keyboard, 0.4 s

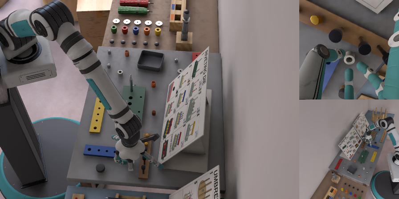R -75 1311 740, 0 100 6, -57 4 -82, 33, tips 0 -25 146, 111 -36 131, 14 19 147, -14 19 146, -111 -36 131. Base. Camera 1346, 0 79 62, 100 0 0

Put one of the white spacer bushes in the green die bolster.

> d1 f10 x1 thumb 0 1 0
